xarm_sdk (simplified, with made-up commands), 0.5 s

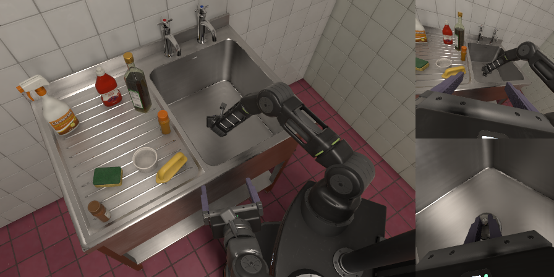R 570 -533 60, 26 -63 -73, -92 -38 0, 19. L 376 -21 533, 40 -77 -50, -86 -50 7, 110. Camera 333 254 1265, 17 -47 -87, -93 -36 1
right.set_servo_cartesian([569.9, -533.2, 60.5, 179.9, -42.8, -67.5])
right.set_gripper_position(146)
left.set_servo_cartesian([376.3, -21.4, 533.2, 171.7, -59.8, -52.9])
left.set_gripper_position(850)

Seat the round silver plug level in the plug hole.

right.set_servo_cartesian([571.7, -532.5, 48.2, 179.9, -42.8, -67.5])
right.set_gripper_position(0)
left.set_servo_cartesian([376.2, -21.4, 533.2, 171.7, -59.9, -53.0])
